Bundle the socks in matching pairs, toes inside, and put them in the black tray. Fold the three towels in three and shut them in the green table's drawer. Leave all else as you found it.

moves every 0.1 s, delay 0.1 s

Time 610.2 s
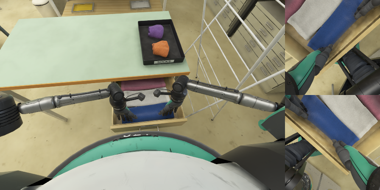C563 R538653284513552416483585550030t556604574i527643597m504654602r482645597l460623585e602575269 L482653275505552415494415448028t556396574i526360601m504347602r482355598l460377585e405575269 E494560

Rm500502497
hold
Rm500502497
Rm500502496 Lm500500501
hold
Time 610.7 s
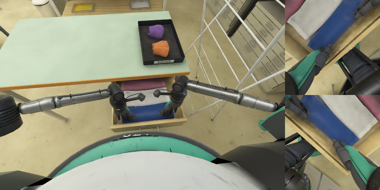C563 R538653284513552416483585550029t556604574i527643597m505652604r482645597l460623585e602575269 L482653275505553415494415447028t556396574i526359601m504347602r482355598l460377585e405575269 E494560

hold
R500496500m500502495 L500497499
R500492500 L500492499i500501500
R500485501m499504492 L500485501i500497496m500500499
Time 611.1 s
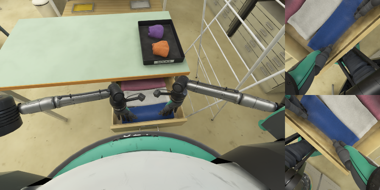C563 R538652284513552416483585550030t556604574i527643597m505653602r482645597l460623585e603574269 L482652275505553415494415447028t556396574i526359601m504347602r482355598l460377585e405574269 E494560

R500479502m500501498 L500478502
R500474503m500500502 L500474504
R500474503m500498505 L499474504
R499482503m500498504 L499482503
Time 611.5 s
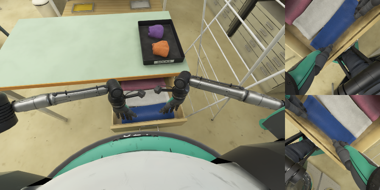C563 R538643285513552416483585550031t556604574i527643597m504655599r482645597l460623585e605571269 L482643276505552415494415447028t556396574i526359601m504347602r482355598l460377585e402571270 E494560

Le499495503
Li500501500
Li501497496
R500499499 L500498500
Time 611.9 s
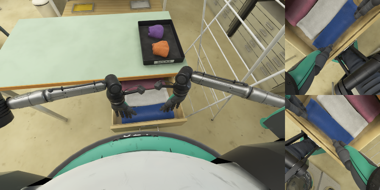C563 R538640286513552416483585550030t556604574i527643597m504654602r482645597l460623585e605571270 L481640277505552415494415448028t556396574i526361602m504347602r482355598l460377585e402570271 E494560

R500493499 L500490500
R501486499501500500500 L500480501501500500500
R502479499502500500500 L498470502503500500500i500497496
R503475496502500500500 L495465504504500500500i500501500
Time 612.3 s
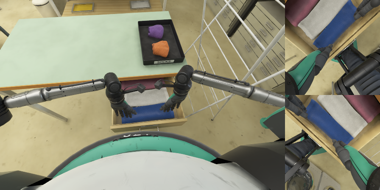C563 R538636285513553416483584551030t556604574i527643597m504654602r482645597l460623585e607569269 L481635277505553415494415447028t556396574i527359600m504347602r482355598l460377585e400567271 E494560

R507475488502499500500 L488468508509501501500i500497496
R510478480502499501500 L482475511513502501500
R512484474502499501500 L474480515516502501500
R512491470502499501500 L469485517516502501500
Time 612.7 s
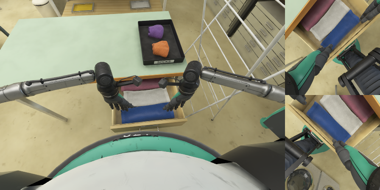C563 R541627280513556418481582554030t556604574i527643597m504654602r482645597l460623585e614562265 L475623281503565424494424435028t556396574i526359601m504347602r482355598l460377585e392560268 E494560

R512499468503498501500 L466489519516502501500i500501500
R511506468504498502500 L465493521516503501500i500497496
R508513471506499502500 L464495522517504501500
R506517475507499502500 L463496522517504501500
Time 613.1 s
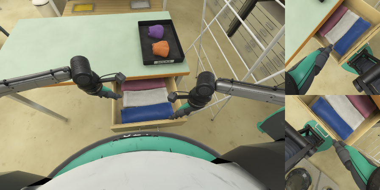C563 R546628267514561422479579558030t556604574i527643597m504654602r482645597l460623585e621554257 L461619290500581442492442419028t556396574i526360602m504347602r482355598l460377585e382553258 E494560

R505520480509500503500 L462497523516503501500
R503522485510501503500 L461498524516503501500i500501500
R502525489511501503500 L461499525517503500500i501498497
R501527492511501503500 L462499525517503500500i501497496
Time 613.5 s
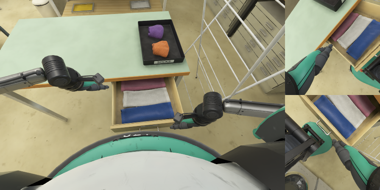C563 R547637260512571431476570567030t556604574i527643597m504654602r482645597l460623585e623551252 L445619301497593463488463408028t556396574i526361602m504347602r482355598l460377585e375546245 E494560

R501527495511501503500 L465501523515502499500
R501526497510501503500 L469503521514500499500
R500522499508501502500 L474503518512500498500
R500517500505501501500 L480503514509500499500i500497496
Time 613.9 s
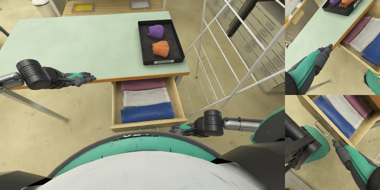C563 R548648258508581441474558577030t556604574i527643597m504654602r482645597l460623585e623553249 L431620311497599484486483402028t556396574i527360601m504347601r482355598l460377585e372541236 E494560

R500510500503500501500 L489502509505500499500
hold
L500500500
hold
